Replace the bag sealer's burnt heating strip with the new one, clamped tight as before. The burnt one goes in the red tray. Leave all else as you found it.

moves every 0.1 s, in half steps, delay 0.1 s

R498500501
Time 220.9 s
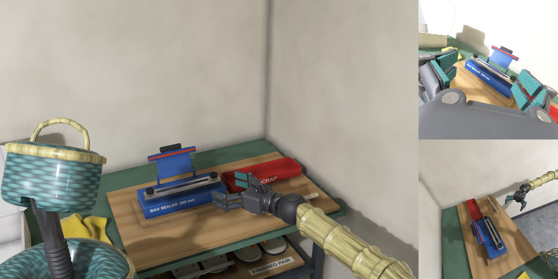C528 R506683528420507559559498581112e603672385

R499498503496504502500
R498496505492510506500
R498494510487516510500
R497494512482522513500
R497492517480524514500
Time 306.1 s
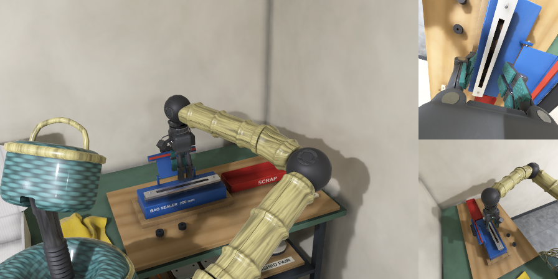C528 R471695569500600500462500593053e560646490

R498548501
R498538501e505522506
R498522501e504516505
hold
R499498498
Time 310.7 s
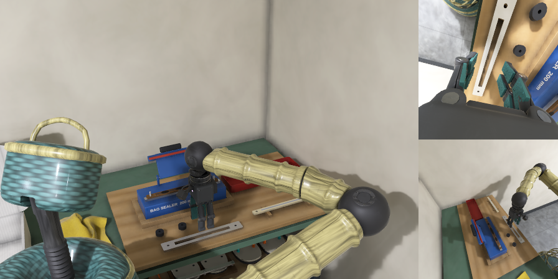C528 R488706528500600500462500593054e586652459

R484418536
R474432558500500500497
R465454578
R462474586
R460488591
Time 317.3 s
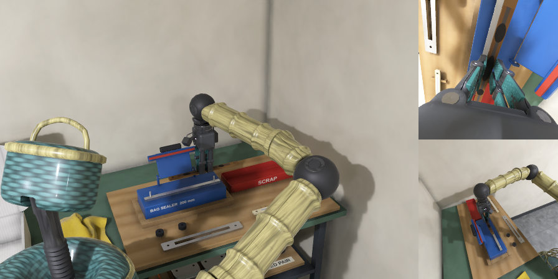C528 R495696583500600500462500593017e565650487

R595502558
R594502556502502499500
R594502556
R595502558
R595502558
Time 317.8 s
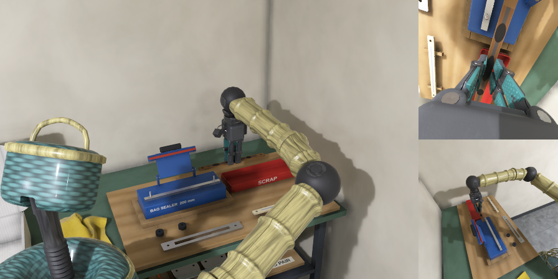C528 R521696599499600499463500593017e565654489

R591502555
R589500554
R581502551
R562502540
R540500525
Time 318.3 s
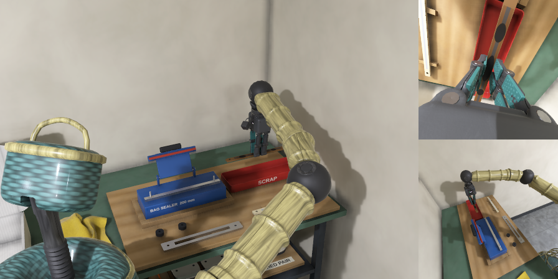C528 R544697612499600499463500593017e560657495

R518498511
hold
hold
hold
R496516500
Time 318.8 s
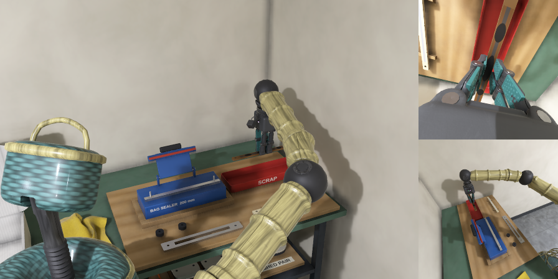C528 R546697613500600500463500593017e559657496

R494538501
R494562501
R494576501
R495580498500498500500
R496574500
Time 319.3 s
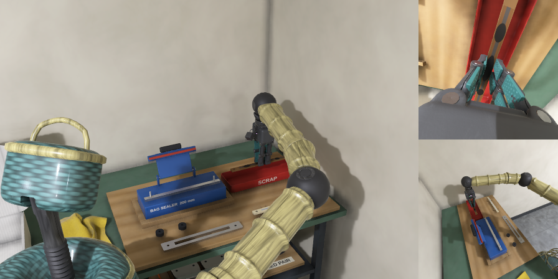C528 R545713613500600500462500593017e562664495

R496558500
R498540501
R499524498
R499516498
R500508500
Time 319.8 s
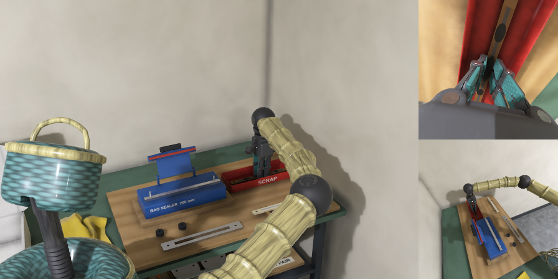C528 R545724613500600500462500592017e564669495

R500502500500500500513
hold
hold
hold
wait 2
R500476500
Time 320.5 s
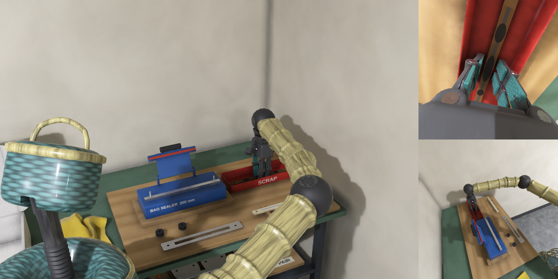C528 R545725613500600500462500592030e564669495

R500448500e496484500
R500420496
R501412484500500500504
R514430454
R529458420500500500507
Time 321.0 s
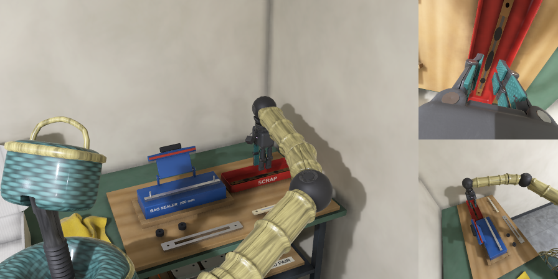C528 R545708611500600500462500592034e565661491

R539482403
R537494399498500501504
R535500398
R536500397498500501503
R535500400
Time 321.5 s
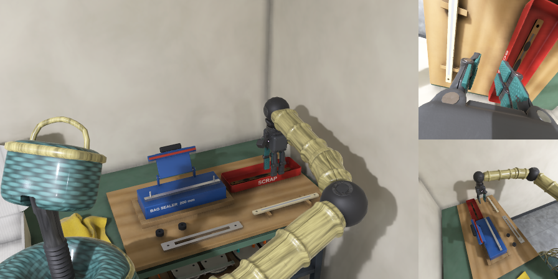C528 R555704585500600501462500592044e584660466

R534502407
R526500427e535514433
R518500448e523512454
R507502472e511506477
Re504504494
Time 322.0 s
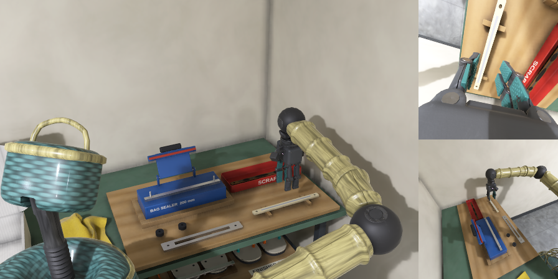C528 R562705565500600500462499593045e593663450

hold
hold
R500516500499500498497
R498534501499500498491
R496550502
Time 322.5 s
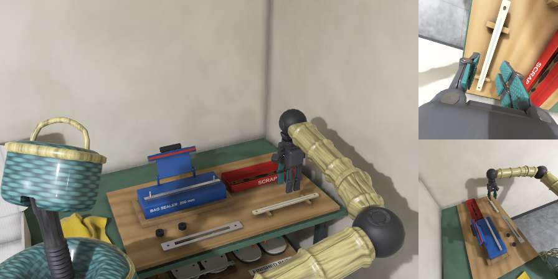C528 R562707565500600500462500593037e593664450

R496556502
R498550501
R498540501
R497534499
R497526499
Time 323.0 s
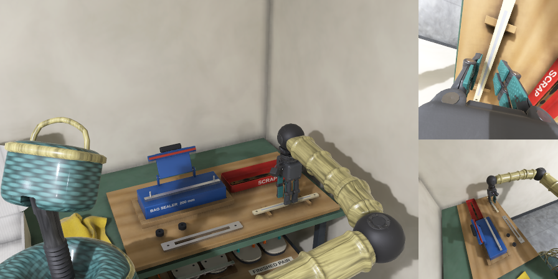C528 R562720565500600499462501592036e594668450

R500514500
R500504500
hold
hold
R497498499500500500464
hold
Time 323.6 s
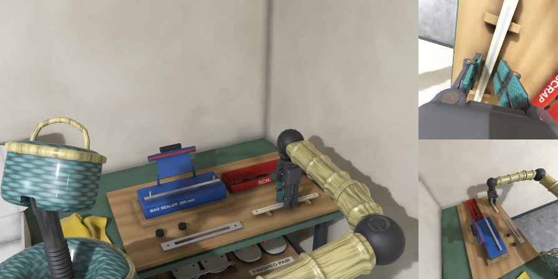C528 R562723565500600500462500592036e594669450

hold
hold
hold
hold
R498488501
R498470501
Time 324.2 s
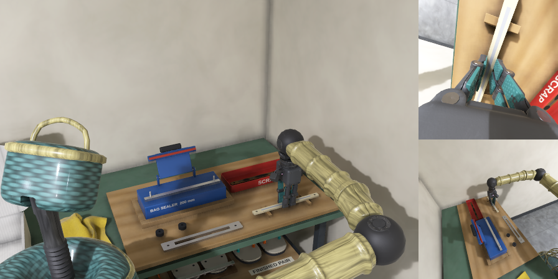C528 R562723565500600500462501592017e594669450

R498444501
R497424499
R479418497e492476506
R446426497
R414446496500500500500
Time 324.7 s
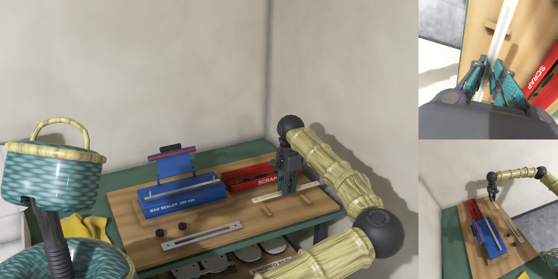C528 R558706565500600500462500593017e592662452

R396468495
R389482494
R389488494
R388490492
R388488492e473484541
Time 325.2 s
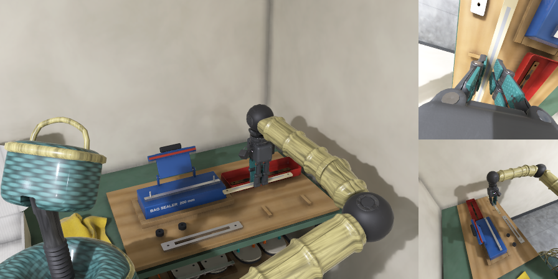C528 R530699563501600500462500593017e586655460

R387488495
R388492497
R389492498
R390492505
R390494514e449484561
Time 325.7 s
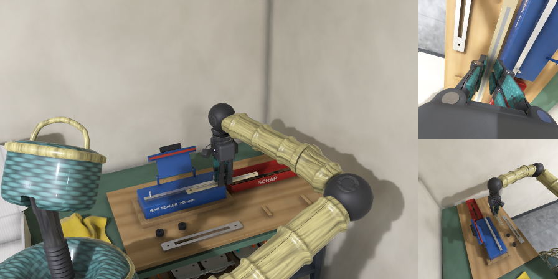C528 R500696562501600500462500593017e575649473

R391498522
R400502526
R412502525
R436508519
R466518511
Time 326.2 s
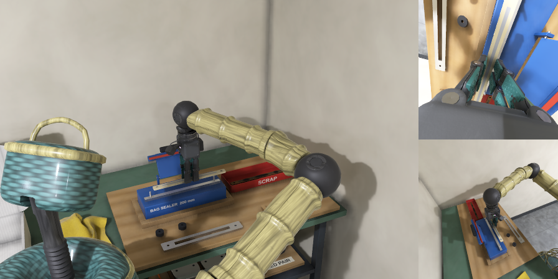C528 R474696568501600500462500593017e561645488

R489518505
hold
R497500499
hold
hold
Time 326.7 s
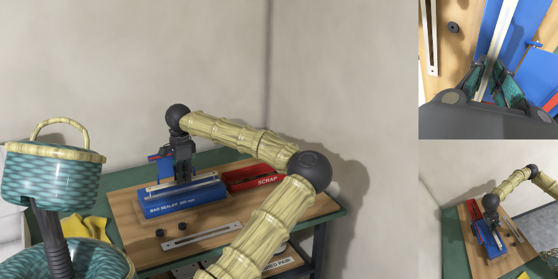C528 R471699570500600500462500593017e560646490

R500502500
R501506502
R503510501
R502512499
R500512500
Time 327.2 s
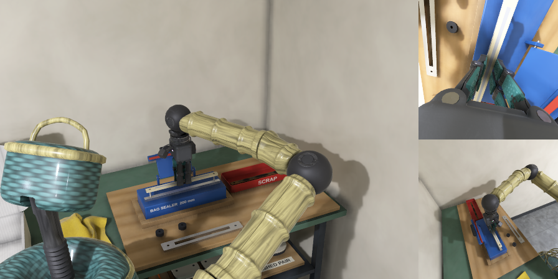C528 R471701570500600500462500593017e560647490

R500512500
R500510500
R500510500
R500512500
R500512500
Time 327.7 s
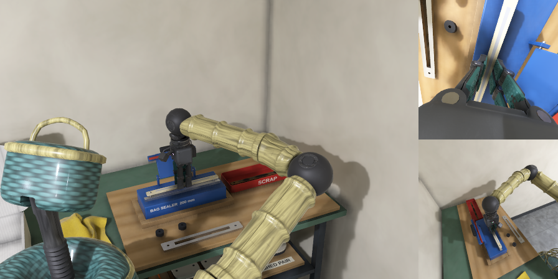C528 R471704570500600500462500593017e561648490

R500510500
R500510500
hold
hold
R498500501
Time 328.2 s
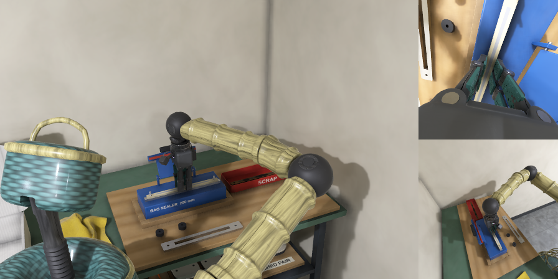C528 R471706570500600500462500593017e561649490

hold
R500500500500500500517
R500500500
hold
hold
hold
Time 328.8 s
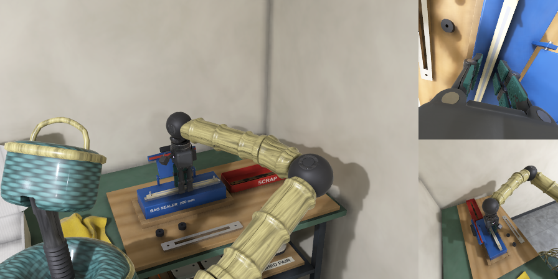C528 R471706570500600500462500593034e561649490

R500482500
R499462498500500500503e498490496
R508454479
R518460454500500500506
R529472429
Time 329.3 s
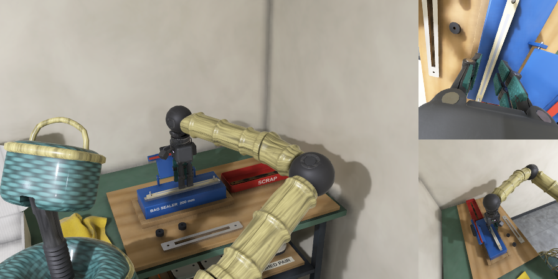C528 R473698565500600500462500593043e563646486

R535488413500500500505
R537500408
R539504407497500499505
R537504408
R537508408e553516429
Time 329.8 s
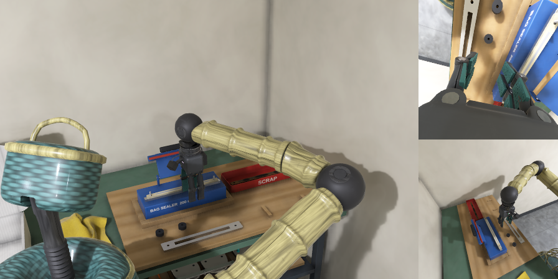C528 R483697541500600501462499593054e578646468

R532526421e546526441
R524548443e537528456
R514554467e523528478
R504544489498500501503
R499528498
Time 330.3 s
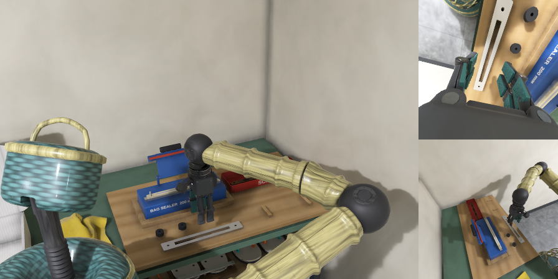C528 R488708527500600500462500593056e586653458

hold
hold
hold
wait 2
R498524501
R499548503500500500497
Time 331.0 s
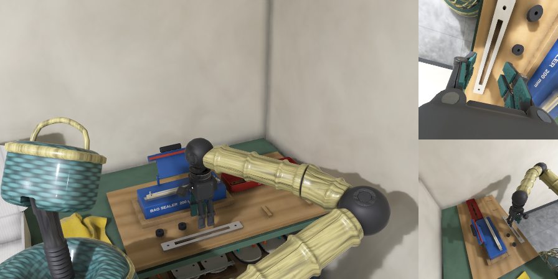C528 R488709527500600500462500593057e586654459

R499558503
R498556501
R497550499
R498538501
R500520500
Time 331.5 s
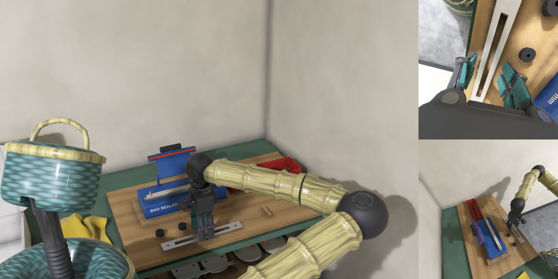C528 R488724528500600500462500593054e587659461

hold
hold
hold
R500500500502500499460
R500500500502500499460
